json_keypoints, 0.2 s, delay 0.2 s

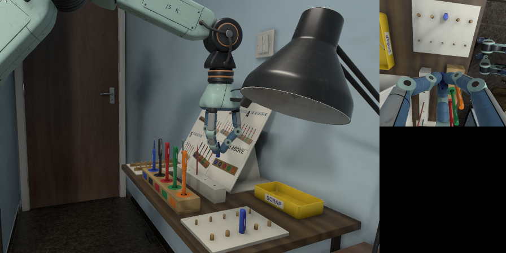R 490 -214 173, 0 0 -100, -82 58 0, 4, tips 0 -10 146, 7 5 146, -8 5 146. Base. Camera 31 -698 309, 60 79 -13, 79 -61 2
{"arm": {"points": [489.3, -214.3, 293.2, 499.2, -220.8, 173.2, 480.0, -207.1, 173.1], "thumb": [0.0, -10.3, 146.3], "index": [7.5, 5.4, 146.5], "middle": [-8.4, 5.1, 146.3]}, "base": [0.0, 0.0, 0.000]}

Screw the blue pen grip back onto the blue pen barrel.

{"arm": {"points": [496.5, -104.2, 304.5, 505.0, -107.8, 184.4, 486.8, -99.5, 184.5], "thumb": [0.0, 0.6, 140.3], "index": [-6.4, -3.7, 136.9], "middle": [4.6, -4.9, 137.3]}}
